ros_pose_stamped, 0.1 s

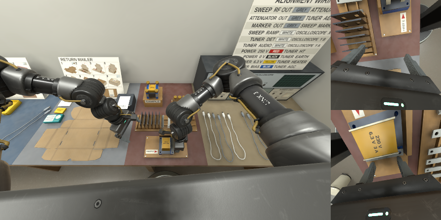R 326 -86 40, 0 0 -100, 100 -8 0, 60. L 395 148 124, -2 -30 -96, -90 42 -11, 110. Base. Head -4 54. Camera 123 -5 669, 58 -5 -81, -8 -100 0
right_pose: {position: {x: 0.3263, y: -0.0860, z: 0.0398}, orientation: {x: 0.735, y: 0.679, z: -0.001, w: 0.000}}
right_gripper: {position: 0.0601}
left_pose: {position: {x: 0.3946, y: 0.1482, z: 0.1236}, orientation: {x: 0.525, y: -0.838, z: 0.121, w: 0.088}}
left_gripper: {position: 0.1100}
base: {forward: 0.0000, left: 0.0000, turn_left: 0.000}
head: {pan: -0.077, tilt: 0.944}

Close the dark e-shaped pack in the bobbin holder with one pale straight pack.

right_pose: {position: {x: 0.3261, y: -0.0863, z: 0.0399}, orientation: {x: 0.735, y: 0.678, z: -0.002, w: 0.000}}
left_pose: {position: {x: 0.4018, y: 0.1507, z: 0.1236}, orientation: {x: 0.640, y: -0.759, z: 0.082, w: 0.081}}
